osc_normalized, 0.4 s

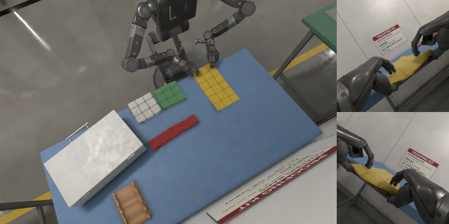R 399 -55 852, 63 32 -71, 67 22 70, 31, tips 16 26 123, 23 72 125, 6 73 123, -10 40 62, -21 39 56. L 398 77 851, 64 -31 -70, -68 21 -71, 30, tips 16 -27 123, 23 -72 124, 6 -73 124, -10 -40 62, -21 -39 56. Base. Camera 1022 -525 2019, -36 13 -92, 47 88 -6

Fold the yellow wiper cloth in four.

[-0.030, -0.007, 0.022, 0.000, 0.000, 0.000, 0.24, -0.001, -0.026, 0.005, 0.003, -0.020, 0.005, 0.000, -0.017, 0.008, 0.000, 0.000, 0.015, 0.000, 0.000, 0.014, -0.035, 0.005, 0.023, 0.000, 0.000, 0.000, 0.26, -0.002, 0.016, 0.003, 0.006, 0.021, 0.005, 0.000, 0.026, 0.004, 0.000, 0.000, 0.015, -0.003, -0.001, 0.012, 0.000, 0.000, 0.000]
